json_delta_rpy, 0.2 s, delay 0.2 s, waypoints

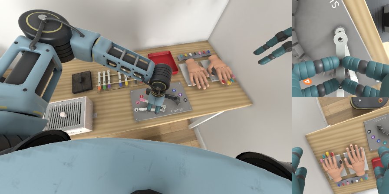R 385 -352 1163, 0 0 -100, 0 100 0, 112, tips 19 -66 131, 19 66 131, -19 66 131, -19 -66 131. L 332 -19 873, 0 0 -100, -97 23 0, 2, tips 19 9 109, 19 -9 109, -19 -9 109, -19 9 109. Base. Head 6 63. Camera 116 5 1375, 45 5 -89, 11 -99 0

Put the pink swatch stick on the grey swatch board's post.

{"right": {"position": {"x": 0.0, "y": 0.2, "z": 0.1}}, "left": {"position": {"x": 0.9, "y": 0.1, "z": -7.4}, "rotation": {"roll": 0.0, "pitch": -0.1, "yaw": 0.5}, "grip": 0.00, "thumb": {"thumb_x": 0.0, "thumb_y": -1.8, "thumb_z": -1.3}, "index": {"index_x": 0.0, "index_y": 3.1, "index_z": -2.3}, "middle": {"middle_x": 0.0, "middle_y": 3.5, "middle_z": -2.1}, "ring": {"ring_x": 0.0, "ring_y": -3.5, "ring_z": -2.0}}}
